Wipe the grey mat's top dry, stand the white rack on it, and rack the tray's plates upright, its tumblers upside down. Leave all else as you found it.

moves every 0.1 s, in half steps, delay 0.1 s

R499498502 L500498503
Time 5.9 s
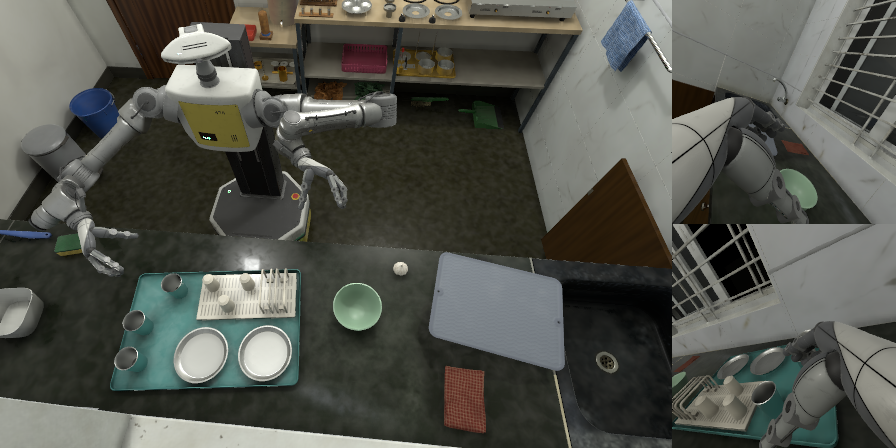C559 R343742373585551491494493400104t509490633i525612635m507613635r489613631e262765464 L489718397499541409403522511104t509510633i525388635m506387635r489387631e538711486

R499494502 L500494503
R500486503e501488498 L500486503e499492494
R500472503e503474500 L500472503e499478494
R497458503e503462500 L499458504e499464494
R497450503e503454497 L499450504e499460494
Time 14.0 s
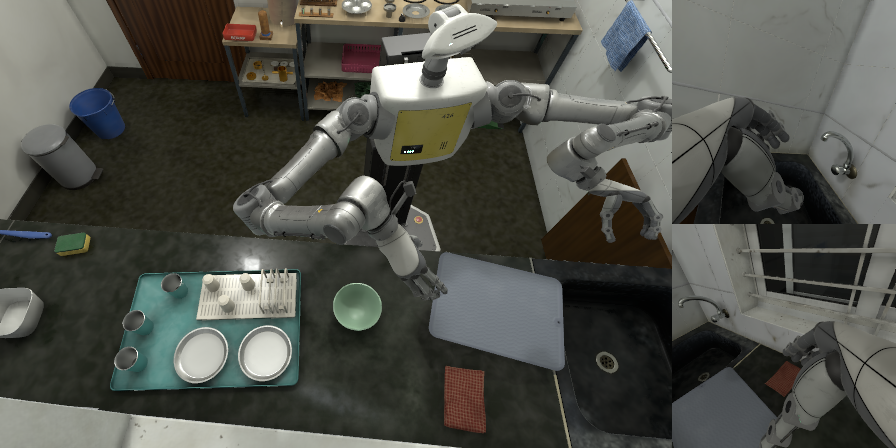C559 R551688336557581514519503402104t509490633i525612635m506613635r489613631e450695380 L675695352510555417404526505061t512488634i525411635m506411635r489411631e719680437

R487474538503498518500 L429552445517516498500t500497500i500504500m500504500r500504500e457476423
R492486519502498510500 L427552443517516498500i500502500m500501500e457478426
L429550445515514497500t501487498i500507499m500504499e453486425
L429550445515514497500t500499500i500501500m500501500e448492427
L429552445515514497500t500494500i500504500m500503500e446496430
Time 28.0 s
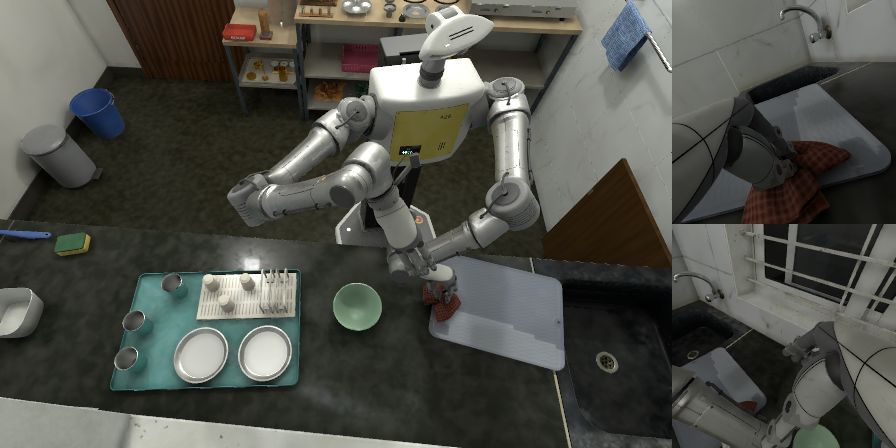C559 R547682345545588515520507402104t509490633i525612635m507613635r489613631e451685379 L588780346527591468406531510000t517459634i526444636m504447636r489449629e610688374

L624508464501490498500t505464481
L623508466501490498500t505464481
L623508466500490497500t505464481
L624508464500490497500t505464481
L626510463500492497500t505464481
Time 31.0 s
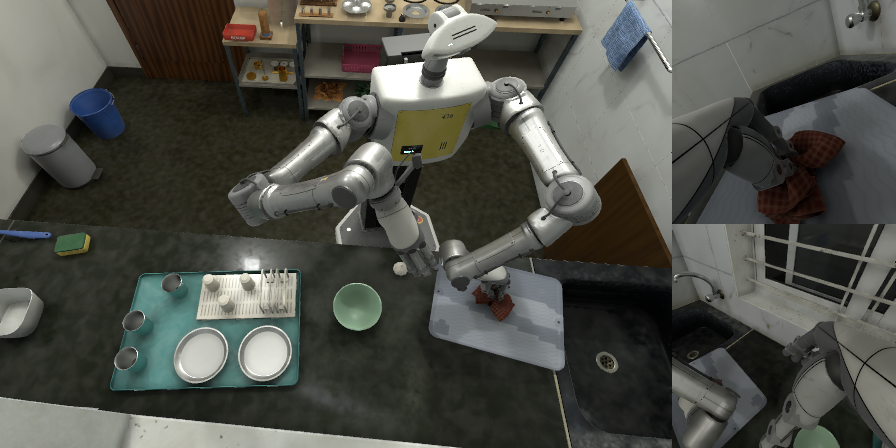C559 R548682345545588515520507402104t509490633i525612635m507613635r489613631e450685379 L624780349530591472405532502000t517458634i526444636m504447636r489449629e643683374

L382506541500510503500t504465482e393506498
L382506541503510503500t504465482e399516503
L382506541503510503500t504465482
L383506542500510503500t504465482
L394506548500510503500t504465482
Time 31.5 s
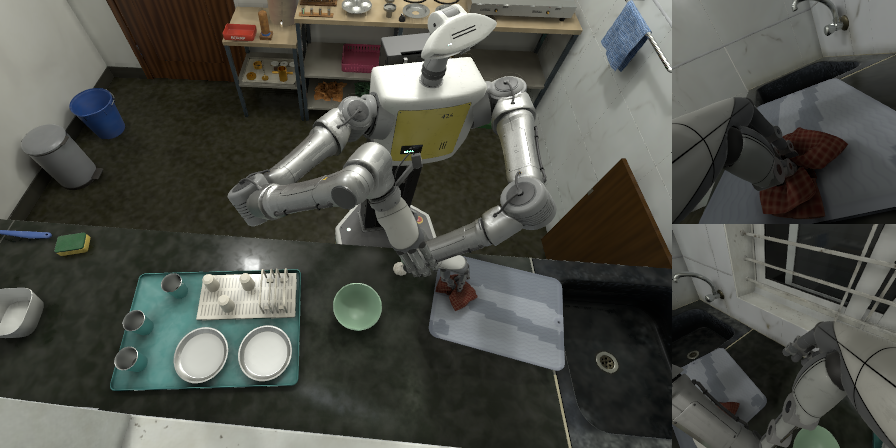C559 R548682345545588515520507402104t509490633i525612635m507613635r489613631e450685379 L594780358528591470406532509000t517458634i526443636m504446637r489448629e617685373

Re501504498 L441506573502508504500t504465482e433500515
L502506589t504465482e474490507
L564506557503498503500t504465482e532488492
L600506507503492503500t504465482e575488484
L620506474502488501500t504465482e594484483
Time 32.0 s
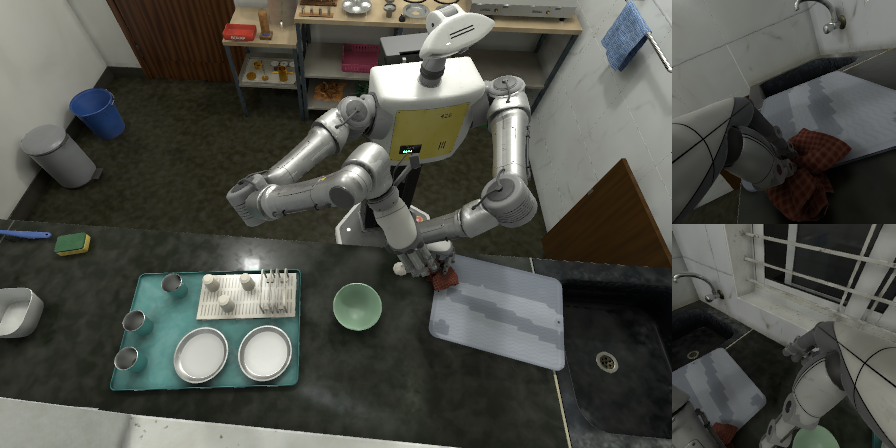C559 R547682345545588515520507402104t509490633i525612635m507613635r489613631e451685379 L590780372525592469405530512000t517458634i526444636m504447636r489449629e606684375

L623506463501488498500t504464482e591484489
L623506463501488498500t504464482
L620504466501488498500t504464482
L623506463500490497500t504464482
L623506466500490497500t504464482e593494506
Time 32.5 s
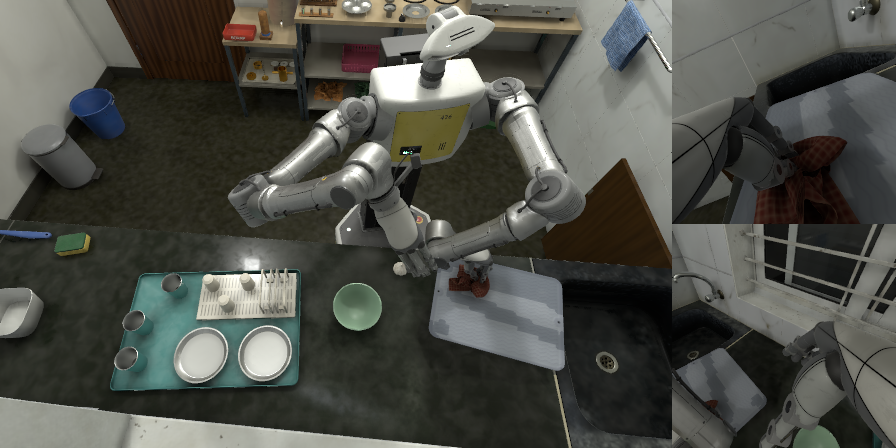C559 R547682345545588515520507402104t509490633i525612635m507613635r489613631e451685379 L620780363528592473405530503000t517458634i526444636m504447636r489449629e630678373

L623506466498490499500t504464482e596496511
L624506464498490499500t504464482
L621506465498490499500t504464482
L623506463500490497500t504464482
L623506466500490497500t504464482
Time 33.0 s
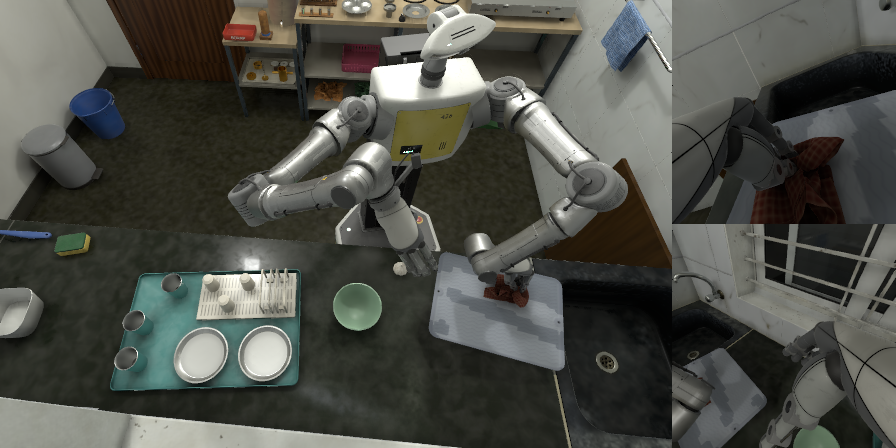C559 R547682345545588515520507402104t509490633i525612635m507613635r489613631e451685379 L649780354530592475405530495000t517458634i526444636m504447636r489449629e653674377

L623506466498492496500t504464482e583512528
L623506466497492497500t504464482e584516533
L616506468497492497500t504464482
L578506481t504464482
Lt504464482
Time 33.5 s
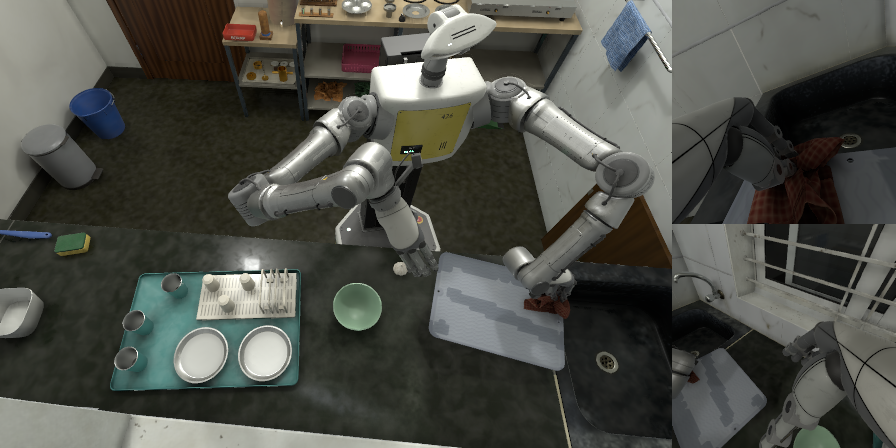C559 R548682345545588515520507402104t509490633i525612635m507613635r489613631e451685379 L678780346534591476406531487000t517458634i526444636m504447636r489449629e673674385

Lt504465482
Lt504465482
Lt504465482
L503502503t504465482
L511502527t504465482e522512510
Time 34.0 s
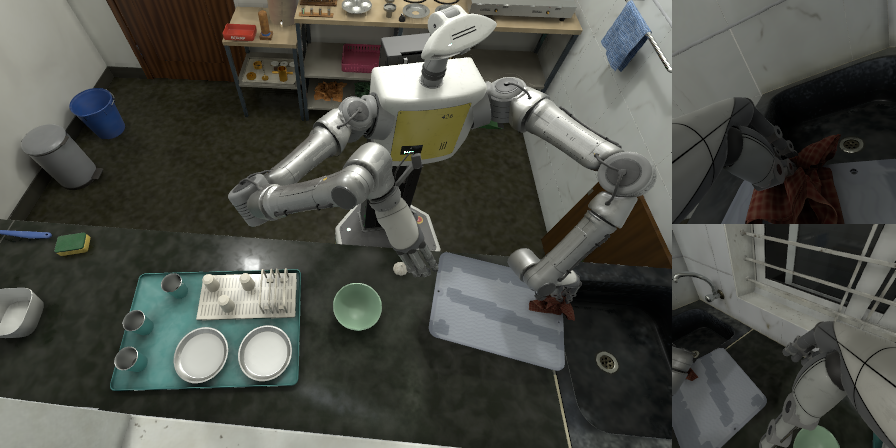C559 R548682345545588515520507402104t509490633i525612635m507613635r489613631e450685379 L680781346534591476406532487000t517458634i526444636m504447636r489449629e675674385

L523504570502496501500t504465482e550510528
L502504589t504465482e539512522
L448504574503502503500t504465482e492514494
L403506555503506503500t504465482
L382506543503508503500t504465482
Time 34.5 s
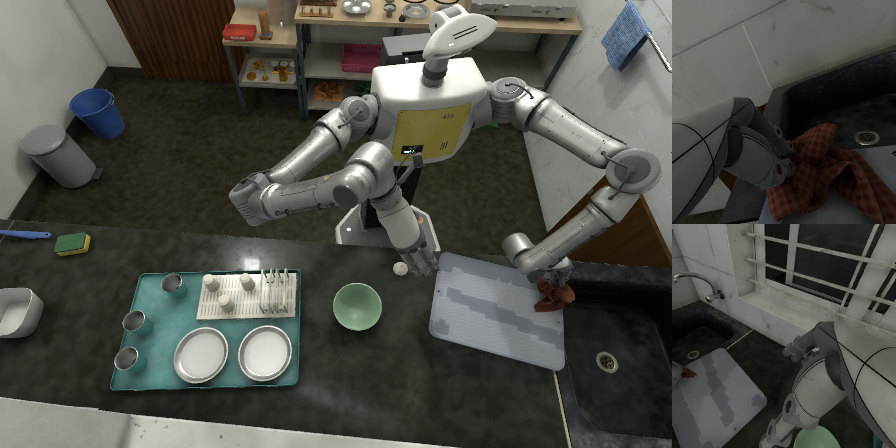C559 R548682345545588515520507402104t509490633i525612635m507613635r489613631e450685379 L675781360533591476406531488000t517458634i526444636m504447636r489449629e680675388

L380506539503508503500t504465482e417522456
L380506539503510503500t504465482
L382506541503510503500t504465482
L382506543503510503500t504465482
L382506541502510504500t504465482e402528472
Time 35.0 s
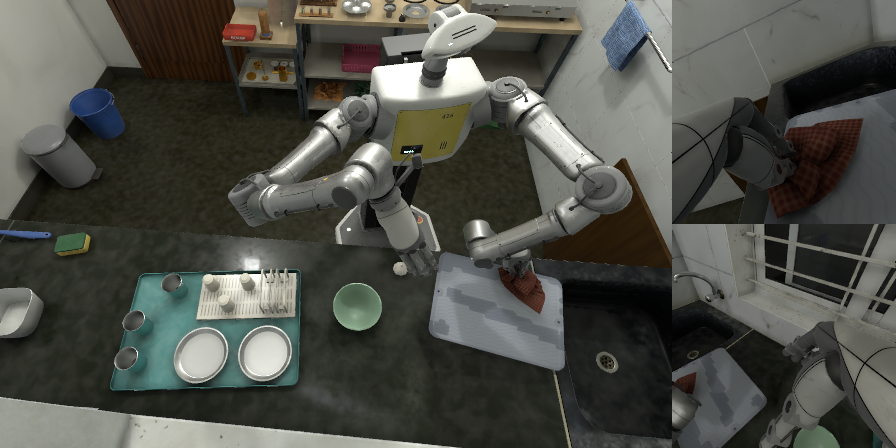C559 R548682345545588515520507402104t509490633i525612635m507613635r489613631e450685379 L646781369531592475405531495000t517458634i526443636m504447636r489449629e661680379

L382506541502512504500t504465482e377510474
L382506541502512501500t504465482e367502480
L382506541502512501500t504465482e391524488
L383506542503512503500t504465482e407542497
L386506542502512504500t504465482e413540502
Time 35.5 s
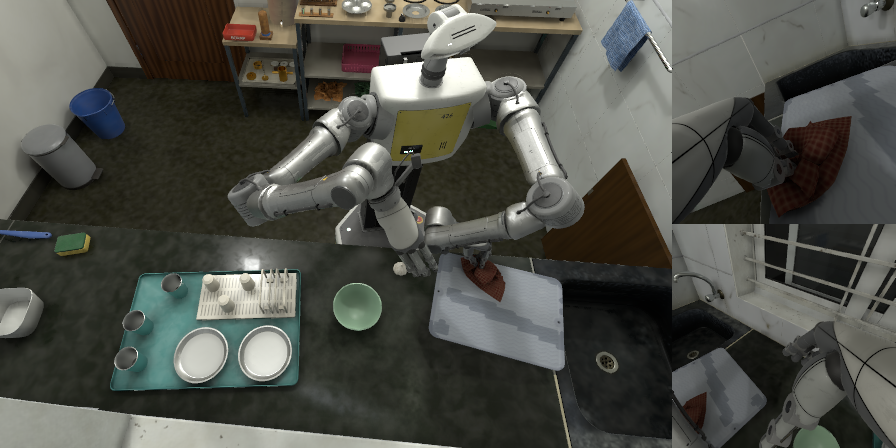C559 R547682345545588515520507402104t509490633i525612635m507613635r489613631e450685379 L616781378528592472405531505000t517457634i526443636m504446637r489449629e632684373

L385506540500514503500t504465482
L383506542500514503500t504465482
L407506510t504465482
L455506451499502502500t504465482
L494506402499498502500t504465482
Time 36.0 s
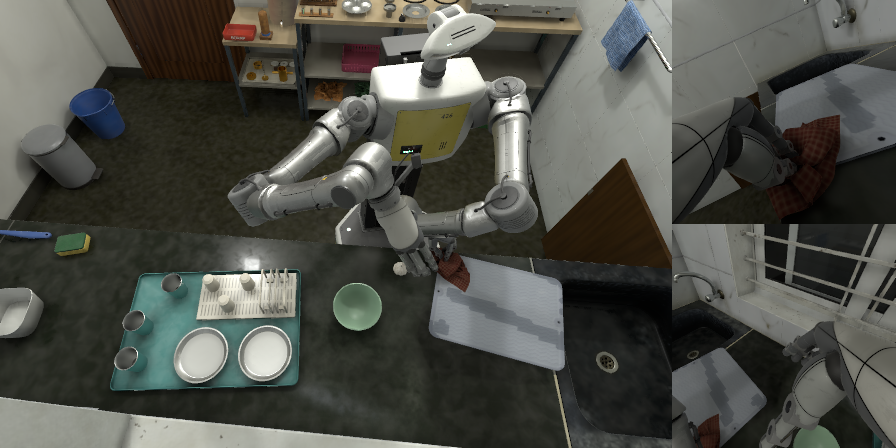C559 R547682345545588515520507402104t509490633i525612635m507613635r489613631e451685379 L590781383526592471406531514000t517458634i526443636m504446636r489449629e609691374

L512506384499496502500t504465482
L515506380497496500500t504465482
L513506379494498501500t504465482
L533506396494498501500t504465482
L573506420497494500500t504465482
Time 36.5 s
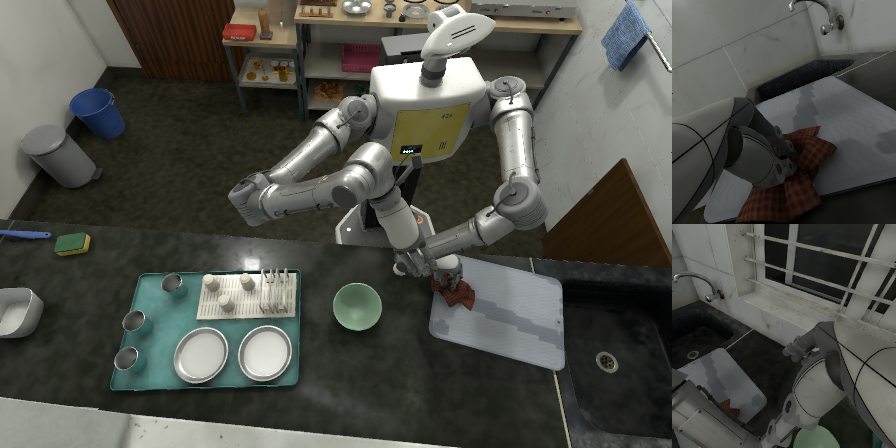C559 R548682345545588515520507402104t509490633i525612635m507613635r489613631e451685379 L592781355527592470406531510000t517458634i526443636m504447636r489449629e613686374

L603506440497492500500t504465482
L617506448497492500500t504465482
L619506452497492500500t504465482
L616506453498492499500t504465482
L616506453498492499500t504465482
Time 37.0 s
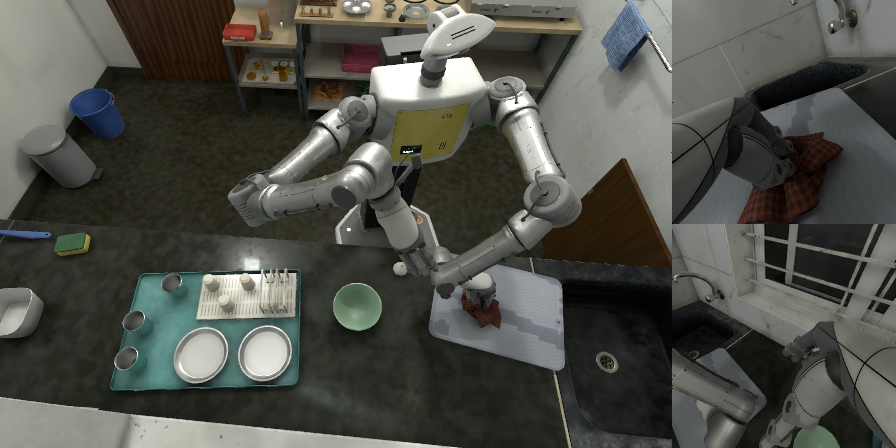C559 R548682345545588515520507402104t509490633i525612635m507613635r489613631e451685379 L617781340529591471405531503000t517458634i526444636m504447636r489449629e630683373

L616506453498492499500t504465482
L617506451498492499500t504465482
L619506452500494497500t504465482
L618506454498494496500t504465482
L618506454497494497500t504465482
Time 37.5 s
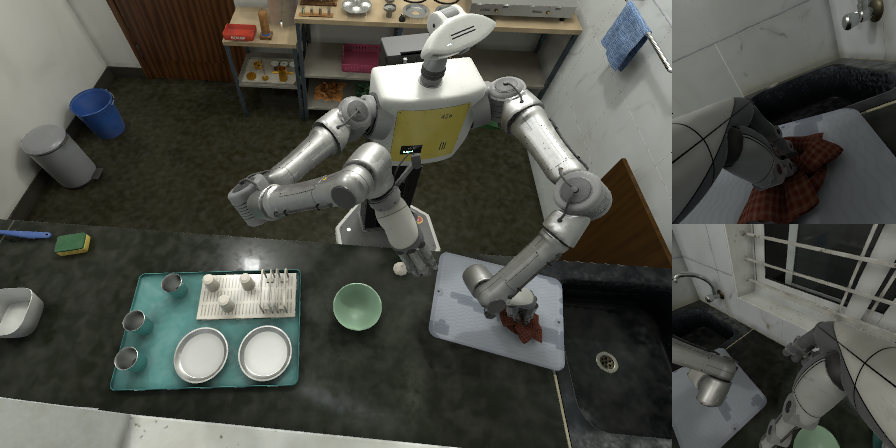C559 R548682345545588515520507402104t509490633i525612635m507613635r489613631e451685379 L645781328532591473405532496000t517458634i526444636m504447636r489449629e648680375

L568506473498496499500t504465482
L487506510500500500500t504465482
L422506539500506500500t504465482
L392506551500508500500t504465482
L385506553502508501500t504465482
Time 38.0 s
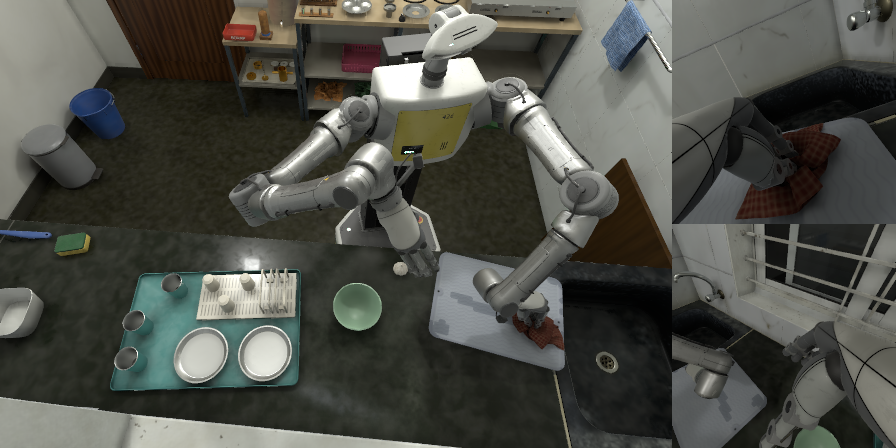C559 R548682344545588515520507402104t509490633i525612635m507613635r489613631e451685379 L647781328532590472406533496000t517457634i526443636m504446636r489449629e651680376

L386506552502508501500t504465482
L387506553503508503500t504465482
L389506554503508503500t504465482
L389506554502508504500t504465482
L387506553500508503500t504465482
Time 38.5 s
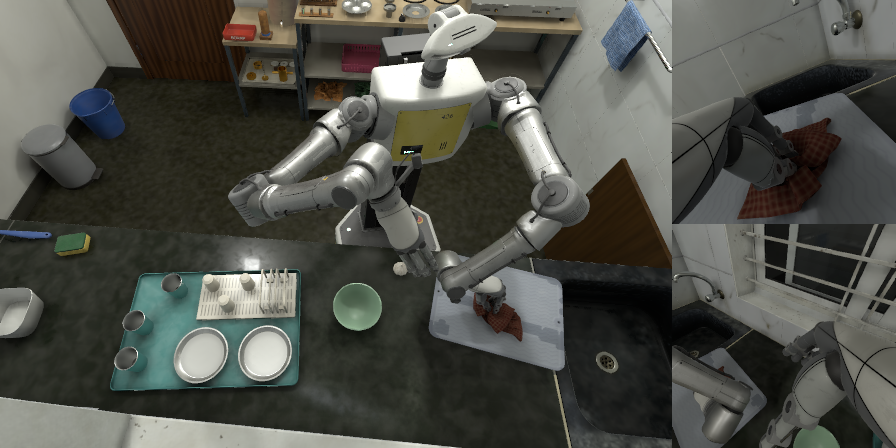C559 R548682345545588515520507402104t509490633i525612635m507613635r489613631e451685379 L618781340530591471406533503000t517457634i526443636m504446636r489449629e634682373

L387506553502508501500t504465482
L387506553503510503500t504465482
L434506531t504465482
L515506491500498503500t504465482
L580506459499492502500t504465482
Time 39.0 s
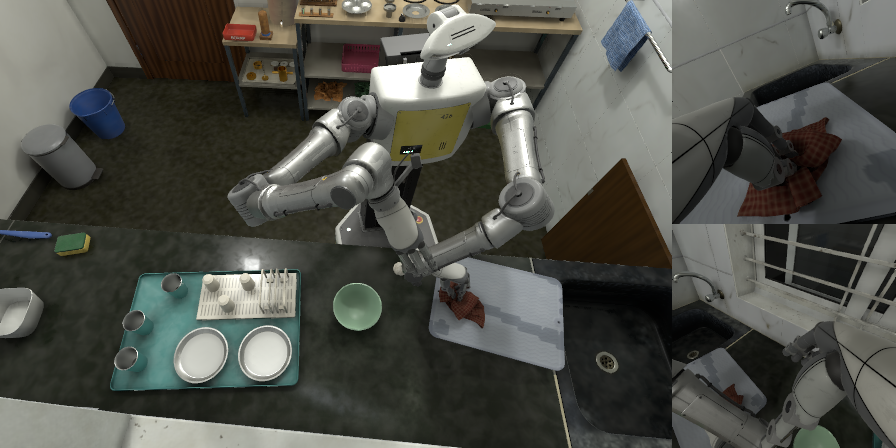C559 R547682345545588515520507402104t509490633i525612635m507613635r489613631e451685379 L596781349528591470406532509000t517458634i526443636m504447636r489449629e616686373

L611506443500492500500t504465482
L614506443500492500500t504465482
L614506443500492500500t504465482
L611506443498492499500t504465482
L612506442497492497500t504465482
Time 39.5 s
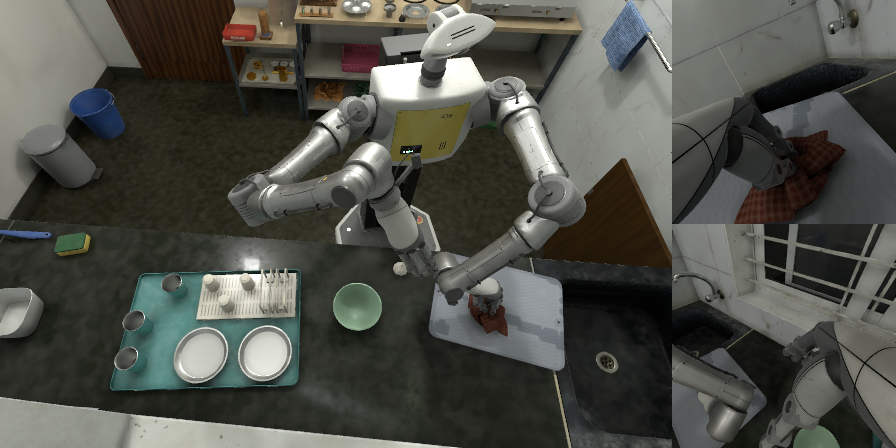C559 R547682345545588515520507402104t509490633i525612635m507613635r489613631e451685379 L621781336530591472405532502000t517458634i526444636m504447636r489449629e633683373

L612506444498492499500t504465482
L612506444498494499500t504465482
L614506443497494497500t504465482
L612506444497494497500t504465482
L612506444498494499500t504465482
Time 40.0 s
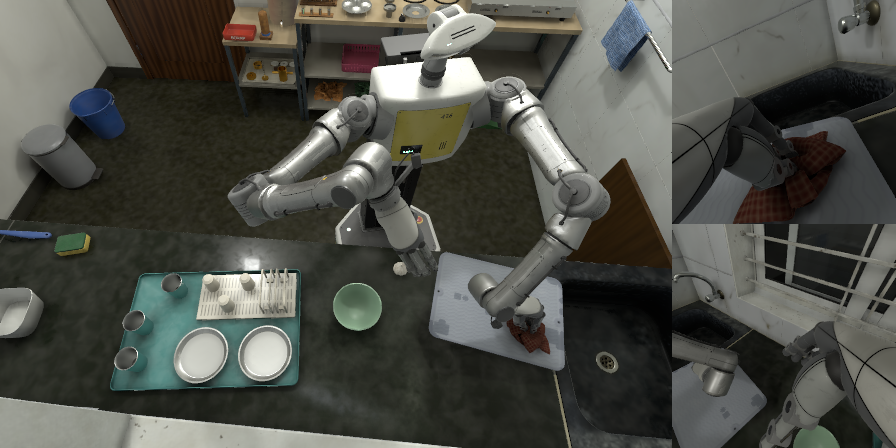C559 R548682345545588515520507402104t509490633i525612635m507613635r489613631e451685379 L648781321533590473406533495000t517458634i526444636m504447636r489449629e648682375

L612506444498494499500t504465482
L576506469t504465482
L510506510498500499500t504465482
L457506543498504499500t504465482
L433506557500504500500t504465482
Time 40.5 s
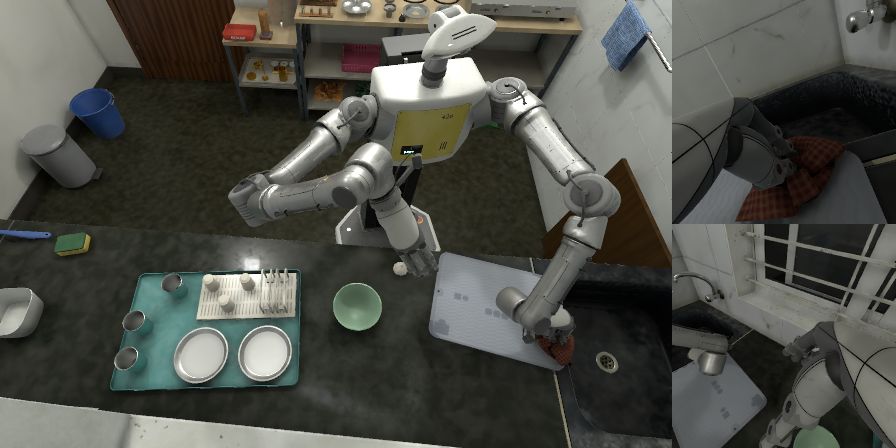C559 R548682344545588515520507402104t509490633i525612635m507613635r489613631e451685379 L663781315534590473406533492000t517458634i526443636m504447636r489449629e656684376

L462506544t504465482
L524506515502498501500t504465482
L575506494502496501500t504465482
L599506486500494500500t504465482
L584506489t504465482
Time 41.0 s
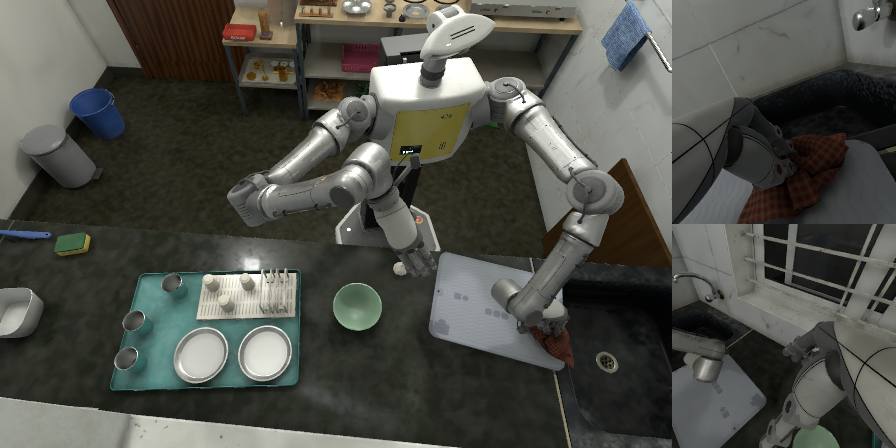C559 R547682345545588515520507402104t509490633i525612635m507613635r489613631e450685379 L665781320534590473406533492000t517458634i526444636m504447636r489449629e657682377

L546506494t504465482
Lt504465482
Lt504465482
Lt504465482
Lt504465482
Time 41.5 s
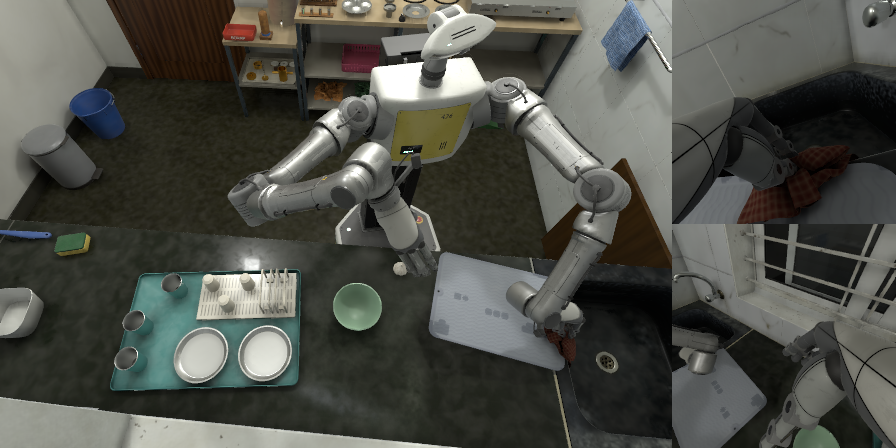C559 R547682345545588515520507402104t509490633i525612635m507613635r489613631e450685379 L673781318535590473406533491000t517458634i526444636m504447636r489449629e662682379

Lt504465482
L491506505t504465482
L453506513500502500500t504465482
L411506523502504501500t504465482
L388506530503506503500t504465482
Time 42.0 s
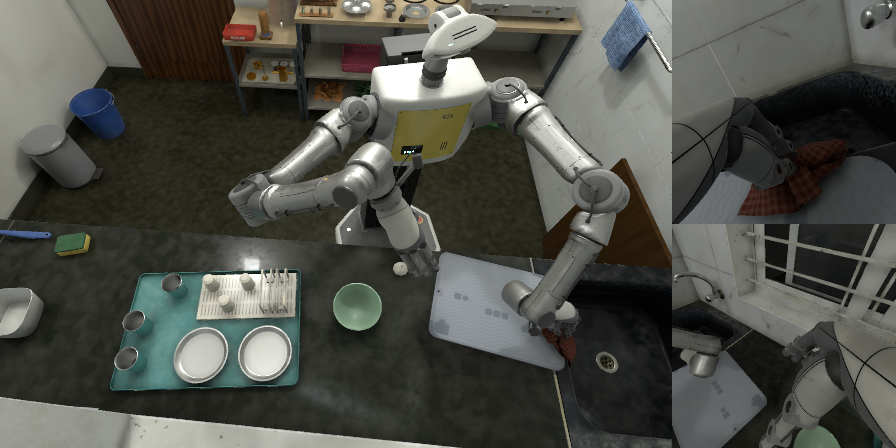C559 R548682344545588515520507402104t509490633i525612635m507613635r489613631e451685379 L667781320535590473406534491000t517457634i526443636m504446637r489449629e660682378

L382506531502508501500t504465482
L384506529502508501500t504465482
L386506529500508503500t504465482
L386506529502508504500t504465482
L386506529502508504500t504465482
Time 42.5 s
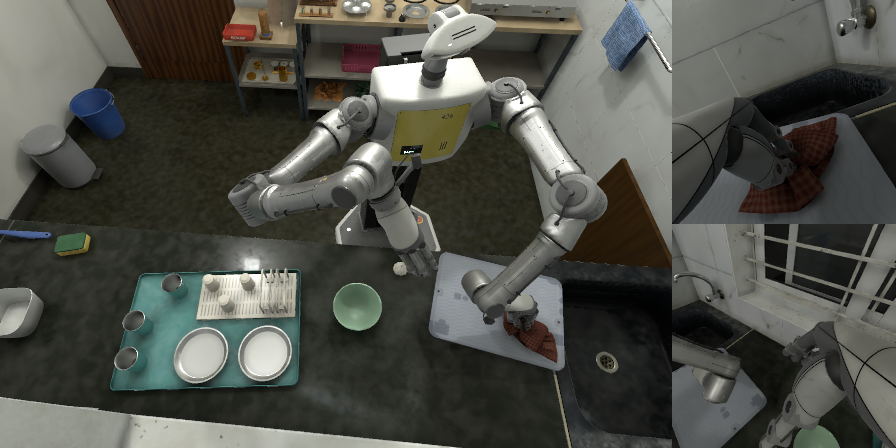C559 R548682345545588515520507402104t509490633i525612635m507613635r489613631e450685379 L639781326533590471406533497000t517457634i526443636m504446637r489449629e646682374

L385506530502508501500t504465482
L386506526502508501500t504465482
L382506509502508501500t504465482
L380506495500508503500t504465482
L380506490500508503500t504465482
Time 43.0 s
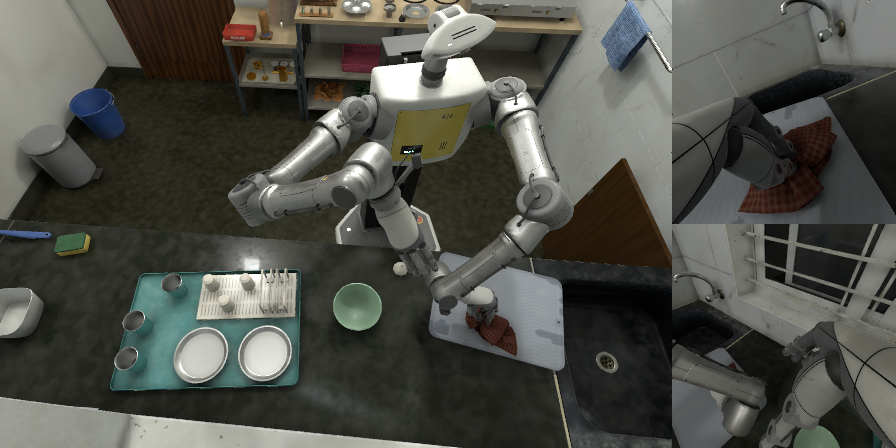C559 R548682345545588515520507402104t509490633i525612635m507613635r489613631e450685379 L610781329531590470406534504000t517457634i526443636m504446637r489449629e627686372

L379506487499508502500t504465482
L378506488499508502500t504465482
L378506488499510502500t504465482e410548525
L378506488499510502500t504465482e414564530
L404506491t504465482e438564529
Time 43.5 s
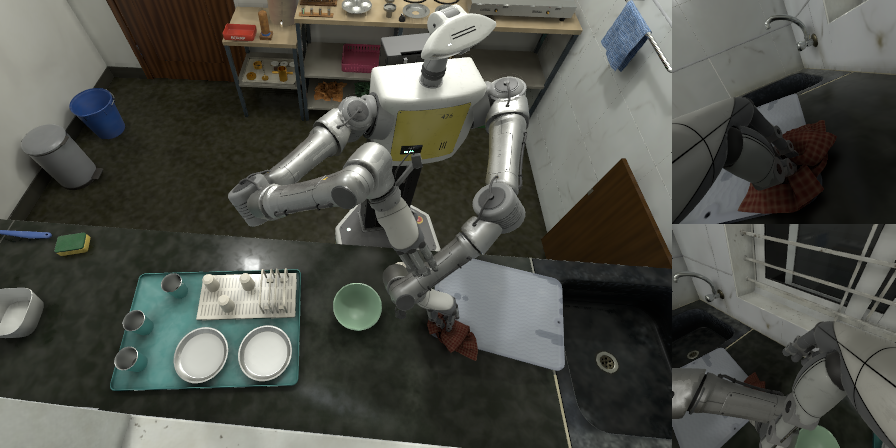C559 R548682345545588515520507402104t509490633i525612635m507613635r489613631e451685379 L580781325530590468407534510000t517457634i526443636m504446637r489449629e603694376

L477506497t504465482e496546505
L545506498497500503500t504465482e552516483
L582504500497498503500t504465482e577498475
L570506506499496502500t504465482
L501506521502500501500t504465482
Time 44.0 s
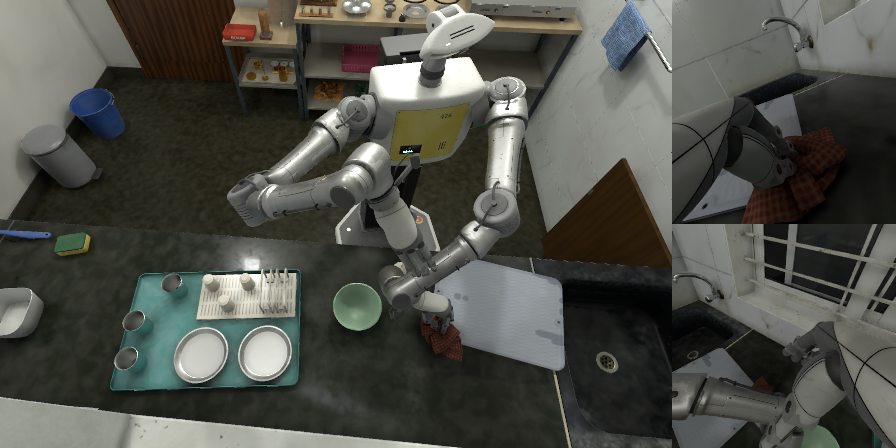C559 R547682345545588515520507402104t509490633i525612635m507613635r489613631e451685379 L581781324528590467406533510000t517458634i526444636m504447636r489449629e605700376

L458506533503504500500t504465482e474522510
L500506531501502498500t504465482e506506499
L572506522502496501500t504465482
L617506515502492501500t504465482
L629506512502492501500t504465482
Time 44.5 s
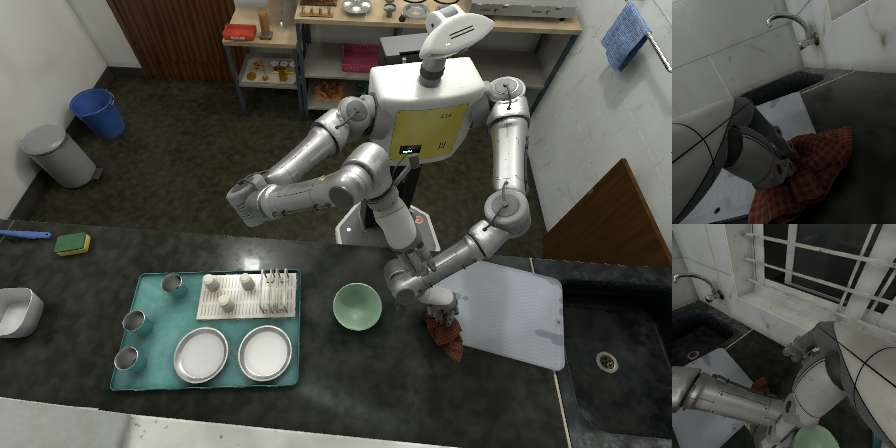C559 R547682345545588515520507402104t509490633i525612635m506613635r489613631e451685379 L586781329528590467406533509000t517458634i526444636m504447636r489449629e611699375

L628506511503492500500t504465482e587476491
L626506513503490500500t504465482e566456495
L624506513501490498500t504465482e568456499
L625506514501490498500t504465482e576472502
L628506514503490500500t504465482
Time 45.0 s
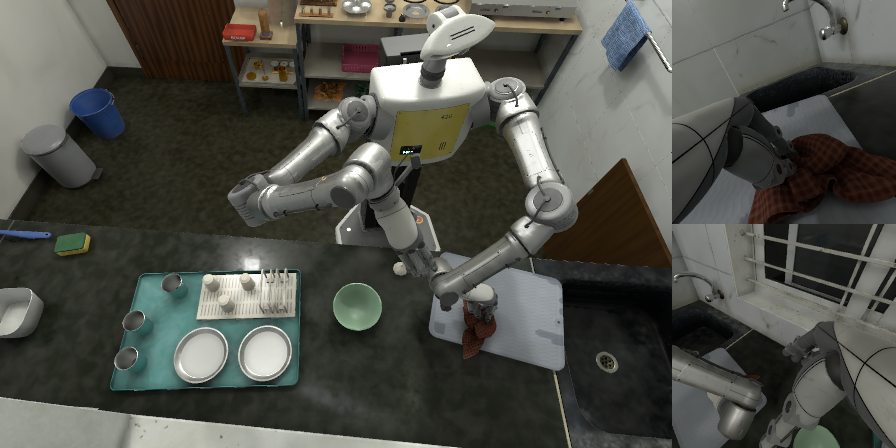C559 R547682345545588515520507402104t509490633i525612635m507613635r489613631e451685379 L616781332530591469405532503000t517458634i526444636m504447636r489449629e633689373

L603506519t504465482
L523506535503498500500t504465482
L447506547503504500500t504465482
Re501504498 L405506557503506500500t504465482e422508491
L396506558503508500500t504465482e408502492
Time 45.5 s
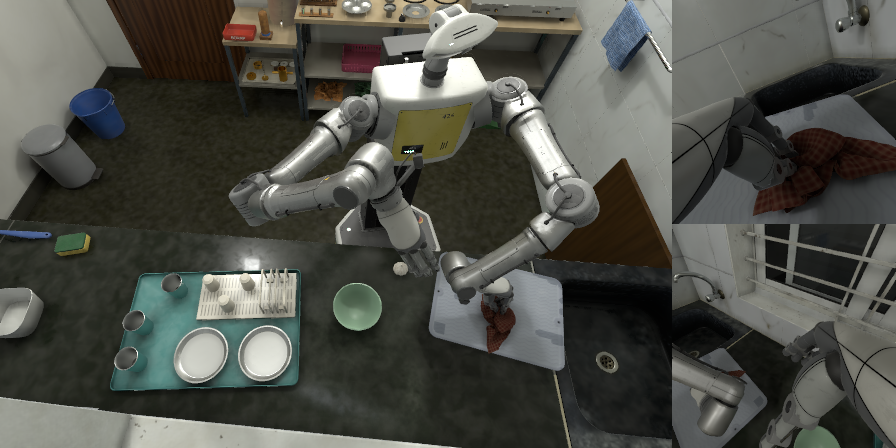C559 R548682344545588515520507402104t509490633i525612635m507613635r489613631e450685379 L624781339530591471405531501000t517457634i526443636m504446637r489449629e643686374

L396506558502508501500t504465482e403504496
L399506557502508501500t504465482e412510501
L399506557503508503500t504465482e417514504
L423506543503506503500t504465482e441520503
L495506506502500501500t504465482e497508500
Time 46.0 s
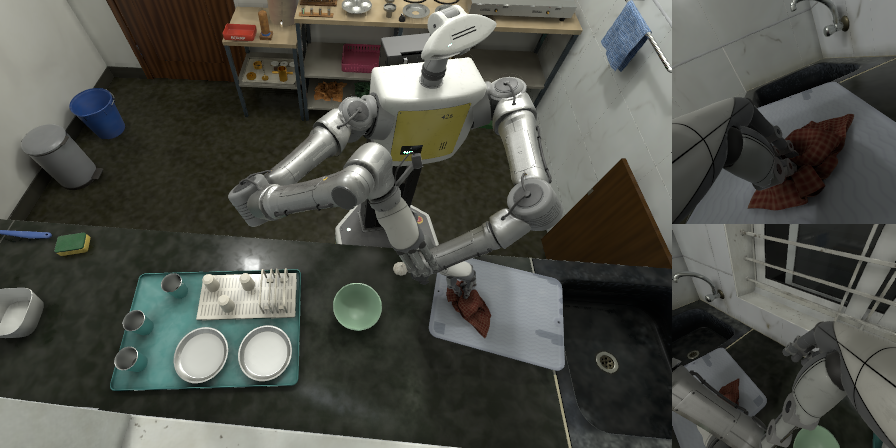C559 R548682345545588515520507402104t509490633i525612635m507613635r489613631e451685379 L598781352528591470406532508000t517457634i526443636m504446637r489449629e621686373

L564506469500496503500t504465482
L603506450499492502500t504465482
L614506446500492500500t504465482
L614506446500492500500t504465482
L611506446498492499500t504465482
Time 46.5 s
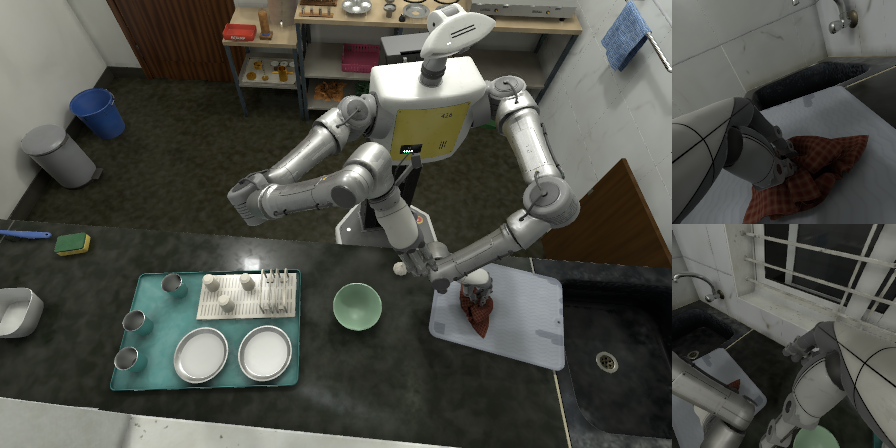C559 R548682345545588515520507402104t509490633i525612635m507613635r489613631e451685379 L615781344529591471405531504000t517458634i526444636m504447636r489449629e630683372

L611506446498492499500t504465482
L611506446498492499500t504465482
L611506446498492499500t504465482
L613506447497492497500t504465482
L614506446497494497500t504465482
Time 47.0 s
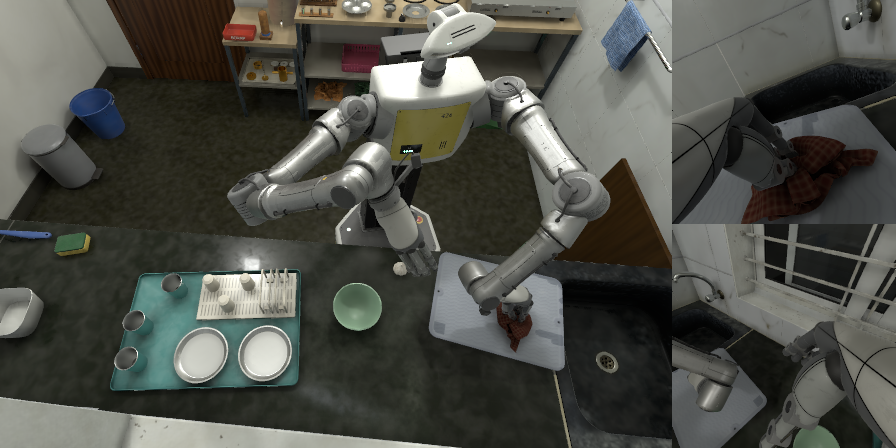C559 R547682345545588515520507402104t509490633i525612635m507613635r489613631e450685379 L642781330531591473405532496000t517458634i526444636m504447636r489449629e647681374

L613506447498494496500t504465482
L613506447500494497500t504465482
L603506465498496499500t504465482
L581506517497496500500t504465482
L560506569500496500500t504465482
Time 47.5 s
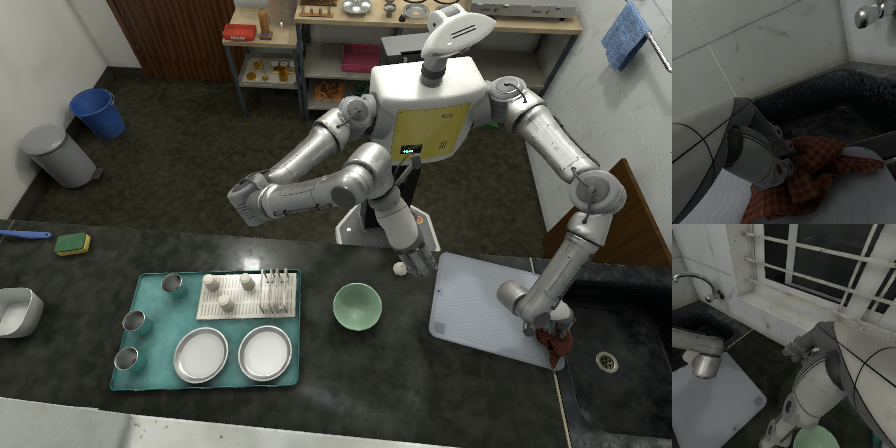C559 R548682344545588515520507402104t509490633i525612635m507613635r489613631e450685379 L668781319534590474406533492000t517458634i526444636m504447636r489449629e659682378

L549506599502496501500t504465482
L545506603502494501500t504465482
L545506603502494501500t504465482
L543506602504494501500t504465482
L542506601504494501500t504465482e558498534
